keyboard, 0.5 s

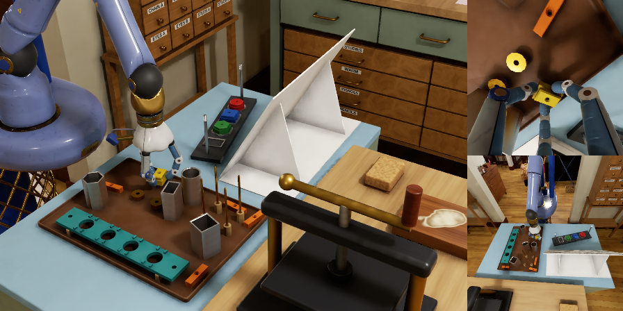R -207 828 1144, 0 100 0, 35 0 94, 29, tips 0 -22 145, 19 10 145, -22 12 146. Base. Camera 1660, -2 56 83, 100 3 0

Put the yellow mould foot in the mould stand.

> d15 r85 w19 e10 x15 index -1 1 1
